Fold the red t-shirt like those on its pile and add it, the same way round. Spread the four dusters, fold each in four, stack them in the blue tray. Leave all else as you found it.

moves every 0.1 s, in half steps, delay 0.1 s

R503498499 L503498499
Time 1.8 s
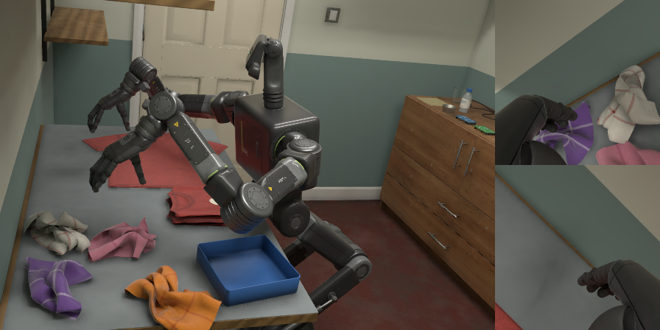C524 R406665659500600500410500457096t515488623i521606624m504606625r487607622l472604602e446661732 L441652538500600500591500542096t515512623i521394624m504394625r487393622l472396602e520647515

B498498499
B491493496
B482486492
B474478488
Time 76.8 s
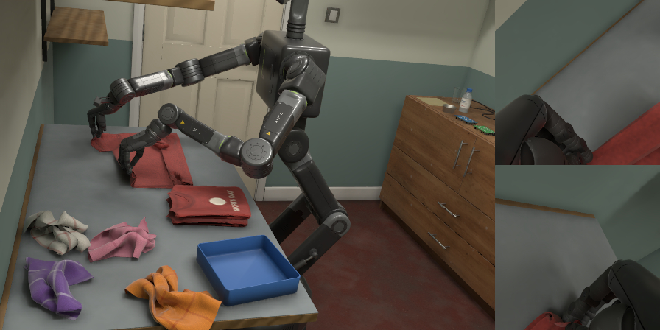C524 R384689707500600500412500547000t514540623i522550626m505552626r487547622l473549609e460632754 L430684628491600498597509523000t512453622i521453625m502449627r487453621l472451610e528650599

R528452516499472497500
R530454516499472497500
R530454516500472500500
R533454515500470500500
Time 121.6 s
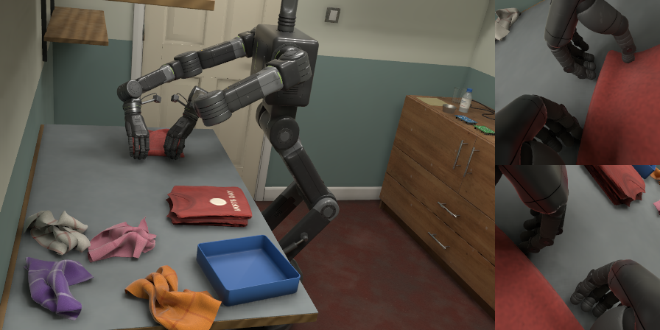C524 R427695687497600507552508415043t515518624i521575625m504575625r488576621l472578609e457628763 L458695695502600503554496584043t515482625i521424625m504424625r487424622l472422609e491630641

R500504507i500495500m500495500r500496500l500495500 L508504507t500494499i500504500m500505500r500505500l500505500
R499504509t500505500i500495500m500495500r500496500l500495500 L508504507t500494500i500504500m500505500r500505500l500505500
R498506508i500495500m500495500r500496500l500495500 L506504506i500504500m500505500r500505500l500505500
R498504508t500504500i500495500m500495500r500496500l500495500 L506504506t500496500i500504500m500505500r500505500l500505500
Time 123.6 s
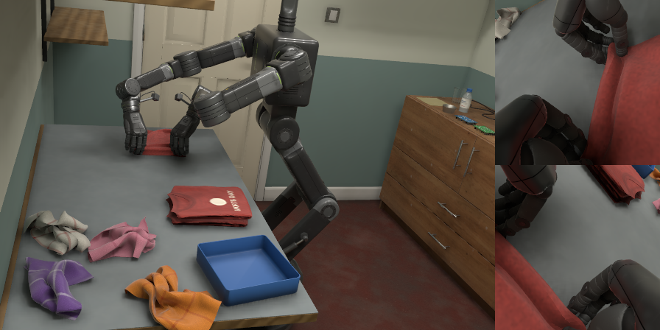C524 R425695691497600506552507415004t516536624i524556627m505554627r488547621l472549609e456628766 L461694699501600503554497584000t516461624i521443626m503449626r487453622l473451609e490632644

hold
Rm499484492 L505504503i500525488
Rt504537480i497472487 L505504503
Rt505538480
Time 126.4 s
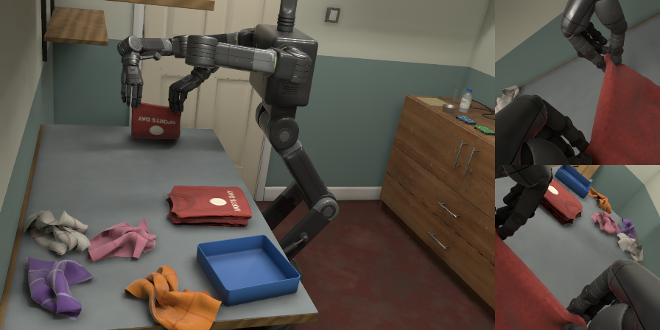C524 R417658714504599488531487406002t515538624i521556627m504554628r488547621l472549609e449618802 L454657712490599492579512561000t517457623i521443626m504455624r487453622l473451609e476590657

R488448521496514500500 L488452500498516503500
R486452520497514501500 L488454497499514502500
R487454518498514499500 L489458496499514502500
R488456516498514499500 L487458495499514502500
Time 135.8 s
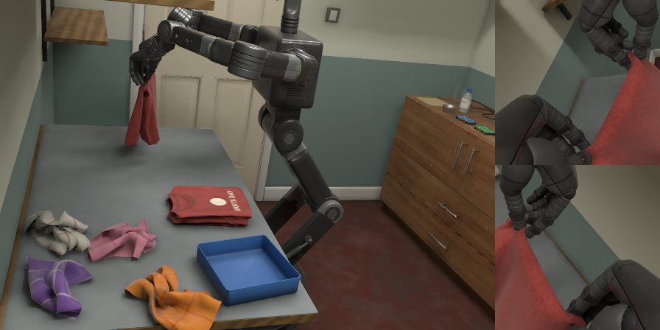C524 R429626710495600496420493440002t510538624i521554627m502555629r488547621l472549609e453590804 L430626674494600504586507449000t519455623i522441627m505457623r487453622l473451609e515583608

B484555522
B483557523
B482559524
B483558524
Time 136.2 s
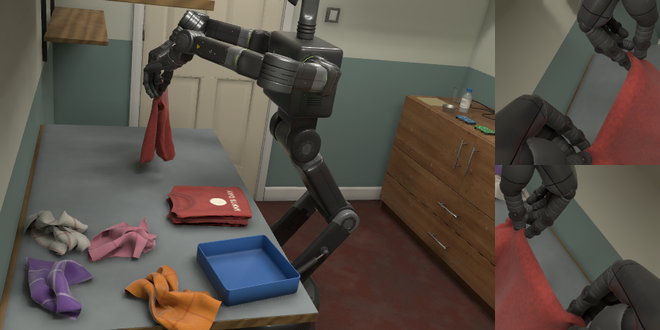C524 R444626680495600496425493435002t510538624i521554627m502555629r488547621l472549609e461590777 L448626644494600504589507455000t519455623i522441627m505457623r487453622l473451609e536583585

Rt510540478 B484556523
B485553521
B486548519
B488542517
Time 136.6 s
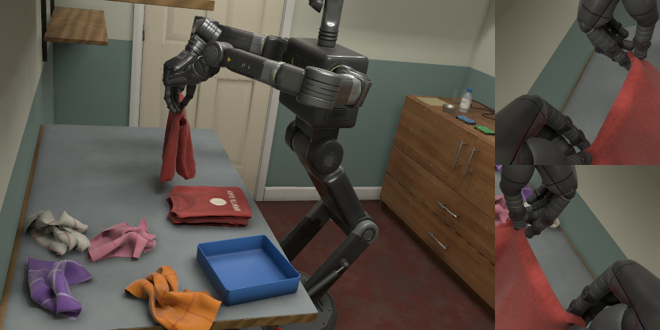C524 R462626650495600496429494430002t511538624i521554627m502555629r488547621l472549609e472590749 L468626615494600503592507461000t519455623i522441627m505457623r487453622l473451609e559583563

B491533513
B493524509
L496498507498500499500 B496514506
hold
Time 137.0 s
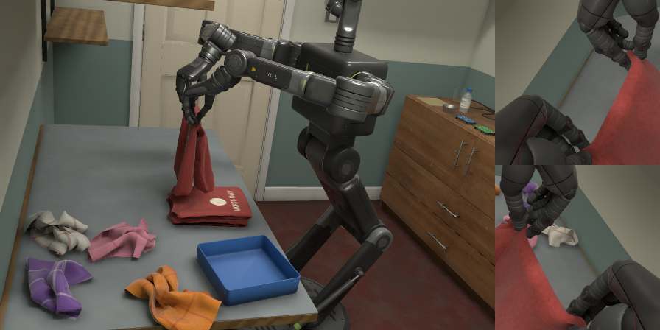C524 R473626633495600496432494427002t511538624i521554627m502555629r488547621l472549609e480590732 L481626598493600503593507465000t519455623i522441627m505457623r487453622l473451609e574583550

hold
hold
hold
hold
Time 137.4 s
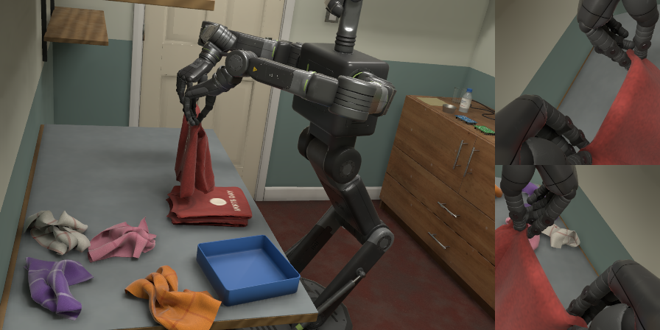C524 R473626633495600495433493426002t511538624i521554627m502555629r488547621l472549609e480590730 L481626598494600502594506465000t519455623i522441627m505457623r487453622l473451609e576583549

hold
hold
hold
hold
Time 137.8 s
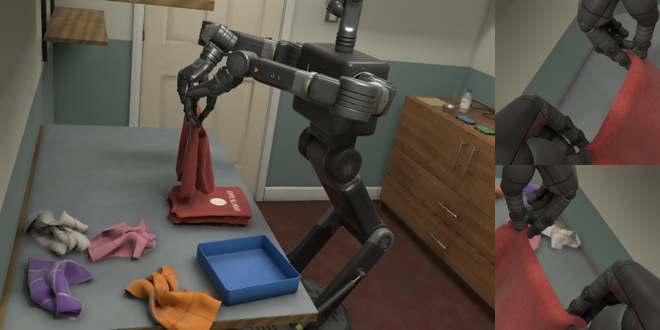C524 R474626632495600496433493426002t511538624i521554627m502555629r488547621l472549609e480590730 L482626597494600503594507465000t519455623i522441627m505457623r487453622l473451609e576583549

R501498503
hold
hold
hold
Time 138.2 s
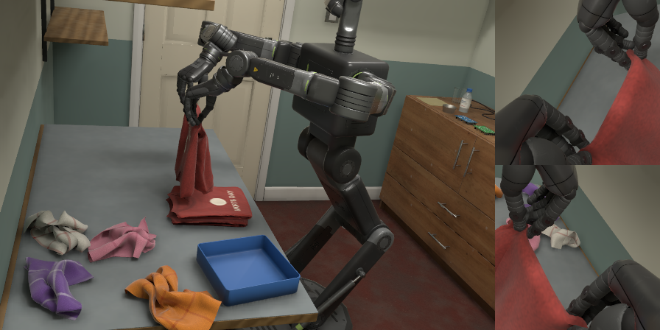C524 R474626632495600496433493426002t511538624i521554627m502555629r488547621l472549609e480590730 L482626597494600503594507465000t519455623i522441627m505457623r487453622l473451609e576583549

hold
hold
hold
hold
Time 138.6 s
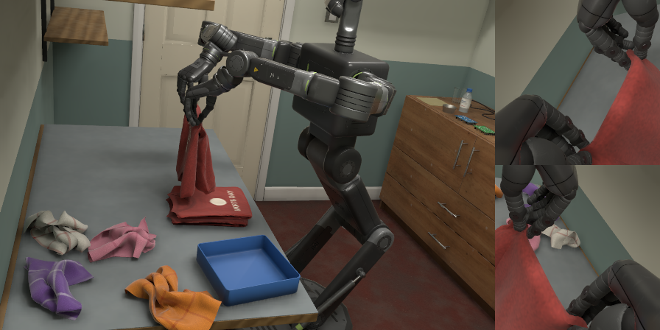C524 R474626632495600496433493426002t511538624i521554627m502555629r488547621l472549609e480590730 L482626597494600503594507465000t519455623i522441627m505457623r487453622l473451609e576583549

hold
hold
hold
hold
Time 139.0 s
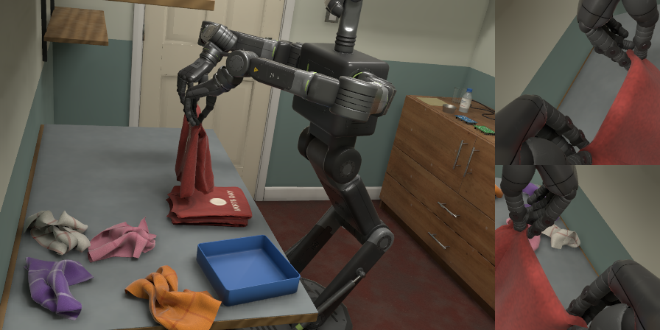C524 R474626632495600496433493426002t511538624i521554627m502555629r488547621l472549609e480590730 L482626597494600503594507465000t519455623i522441627m505457623r487453622l473451609e576583549

hold
hold
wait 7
R494498494 L495496492
R486498485498500499500 L487496483
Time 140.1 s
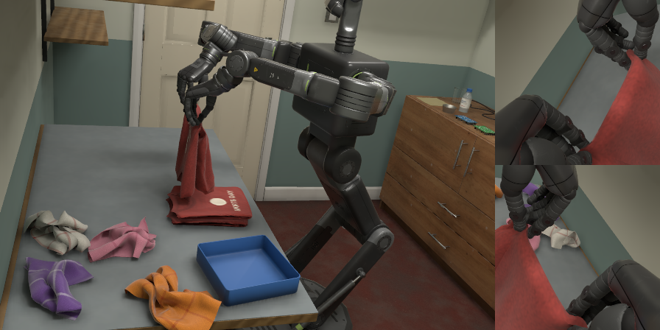C524 R474626632495600496433493426002t511538624i521554627m502555629r488547621l472549609e480590730 L482626597494600503594507465000t519455623i522441627m505457623r487453622l473451609e576583549

R478500475 L479498473
R473500470 L473500470
R469498466500498500500 L469498466
R466498464 L468498465498498499500
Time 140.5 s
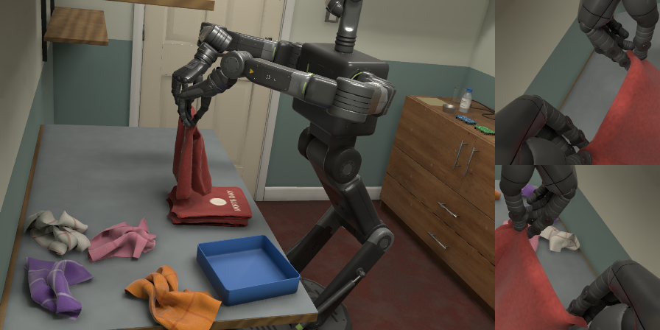C524 R469626627496600495433494426002t511538624i521554627m502555629r488547621l472549609e480591724 L477626591494600503594507465000t519455623i522441627m505457623r487453622l473451609e573585550

R464498462 L466500464
R461500463500500500500 L462502461
R459502464 L461502463
R458504466500500500500 L460502465498500499500e465506519
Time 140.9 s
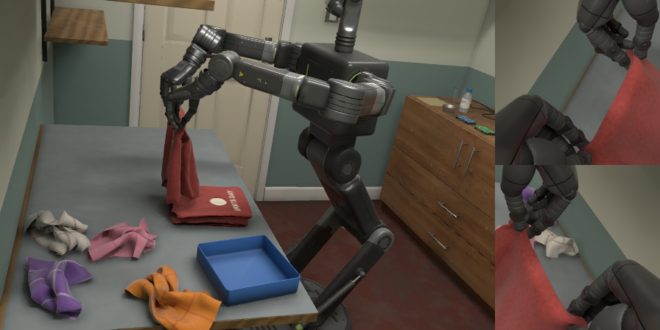C524 R461627619497600496433495426002t511538624i521554627m502555629r488547621l472549609e480592716 L469627584495600502594506466000t519455623i522441627m505457623r487453622l473451609e568587552

R461506468 L461506468e464504521
R462510470500500500500 L462510470e463504523
R464514474500500500500e505506464 L467516473498498499500e466510522
R468520479503500499500e506508466 L471520478
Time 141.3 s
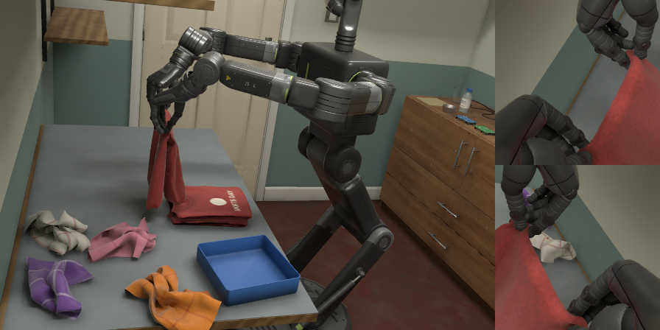C524 R453628612497600496433495426002t511538624i521554627m502555629r488547621l472549609e480592711 L462628577496600502594505466000t519455623i522441627m505457623r487453622l473451609e563587555

R473512482e506502474 L473512482
R482514487 L480514486498500499500
R493512496 L495512492
R508514502 L510514503
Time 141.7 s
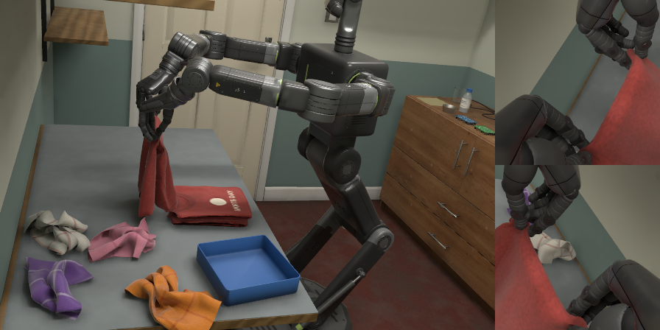C524 R448633608498600498433497426002t511538624i521554627m502555629r488547621l472549609e481594705 L456632573497600501594503466000t519455623i522441627m505457623r487453622l473451609e557590559

R518516506 L519516507
R521518508 L522518506
R524518510 L525518505
R527520509 L528518507
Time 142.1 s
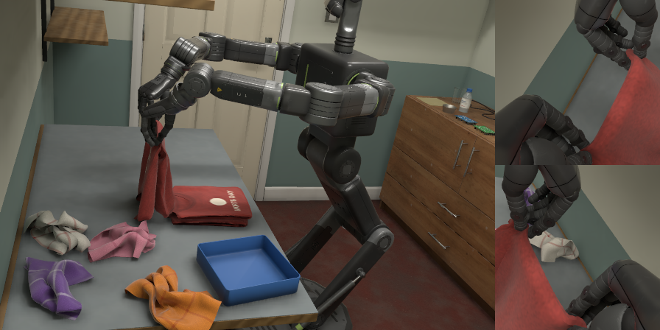C524 R451636609497600497433496426002t511538624i521554627m502555629r488547621l472549609e481596707 L459636574497600501594503467000t519455623i522441627m505457623r487453622l473451609e561592556

R531518511 L532516509
R535514511 L535514511
R541510513497500501500 L542512511501500503500
R545508515496500502500 L546510513501500505500
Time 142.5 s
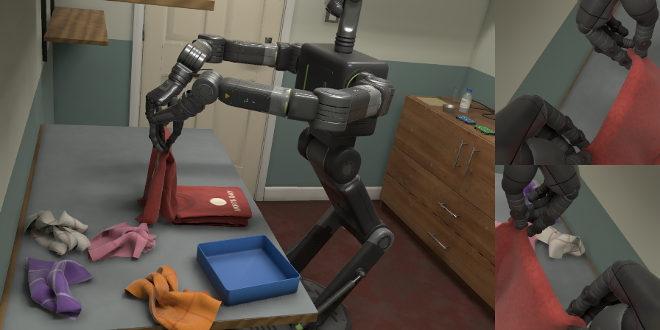C524 R457640610497600497433496426002t511538624i521554627m502555629r488547621l472549609e480598710 L465640575496600501594504467000t519455623i522441627m505457623r487453622l473451609e567593552

R546508516495498504500 L548508512503500506500
R547508514494498506500 L548508512503500506500e551500477
R547510514492500505500 L548510512503500506500
R547512514492500505500 L547510514502500508500
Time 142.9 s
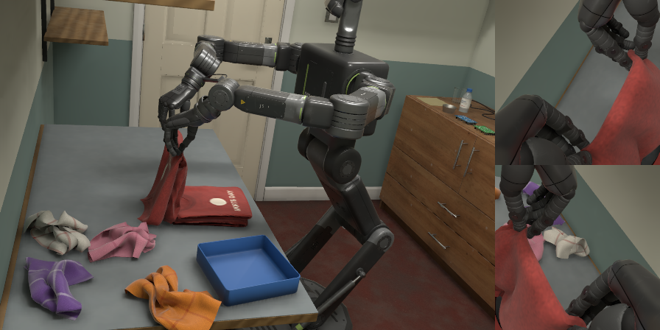C524 R466642612494600493434491426002t511538624i521554627m502555629r488547621l472549609e480599714 L475642577492600503594509467000t519455623i522441627m505457623r487453622l473451609e578594546

R545518518495500504500 L546516513503500506500
R545516515495500504500 L546516513503502506500
R543516514495500504500 L544518512501502505500
R541518513495500504500e499510506 L542518511501500505500
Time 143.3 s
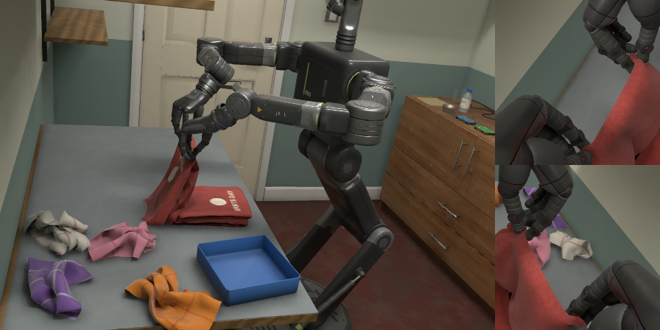C524 R475646615490599489434485426002t511538624i521554627m502555629r488547621l472549609e480603716 L484646580486599505593514466000t519455623i522441627m505457623r487453622l473451609e587596543

R539520513 L540518512501500505500e538508490
R537520512496500502500 L538518511501500505500e535506493
R535518511495500504500 L534516509501500505500e531506495
R532518512 L532518509502500504500
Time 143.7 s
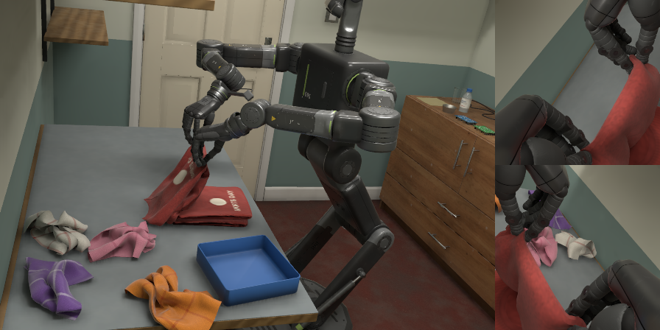C524 R482650616488598487434482427002t511538624i521554627m502555629r488547621l472549609e480605717 L491649581483598505592518467000t519455623i522441627m505457623r487453622l473451609e593598542

R529518510496500502500 L529518510502500504500
R524518510496500502500 L525516508502500504500
R523514509 L522514506
R518510508499498502500 L518510506501500503500
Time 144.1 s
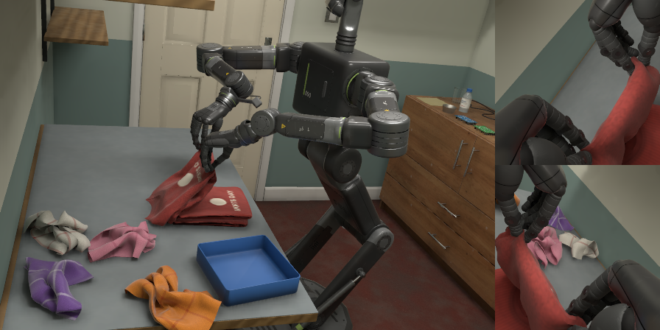C524 R488654618486598484434478428002t511538624i521554627m502555629r488547621l472549609e480609717 L497654583480598507592522467000t519455623i522441627m505457623r487453622l473451609e600600541

R510504506499498502500 L510504506
R504500505
L501498503
hold
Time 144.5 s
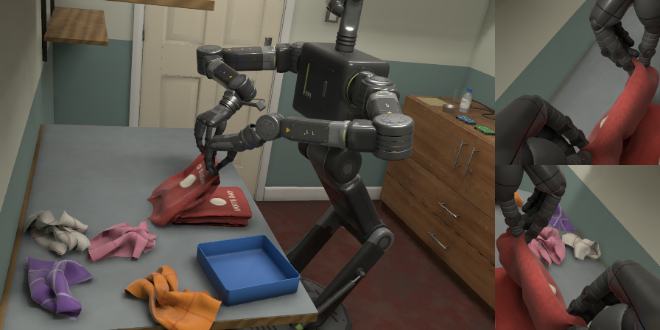C524 R490655618485597483435478427002t511538624i521554627m502555629r488547621l472549609e480610717 L499655583479597508592523467000t519455623i522441627m505457623r487453622l473451609e601601540

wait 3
R501498503
R507504504 L508502502
R511508504 L512508503
R518514506497500501500 L518514506
R521516508 L521516508499498502500
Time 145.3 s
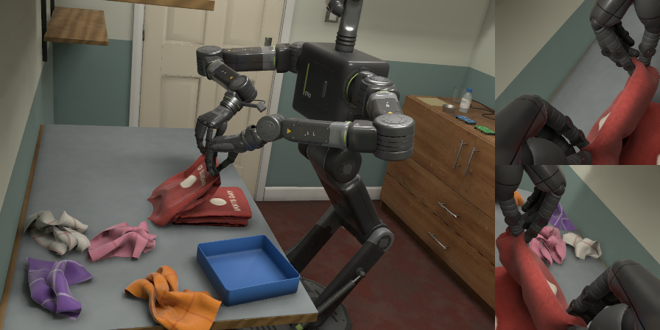C524 R491656618485597483435478427002t511538624i521554627m502555629r488547621l472549609e481611717 L500656583479597508592523467000t519455623i522441627m505457623r487453622l473451609e602601540

R524520510 L525520508
R524522510 L525522508500496500500
R527524509499498502500 L527524509502496501500
R529526510e502518497 L527526509501496503500
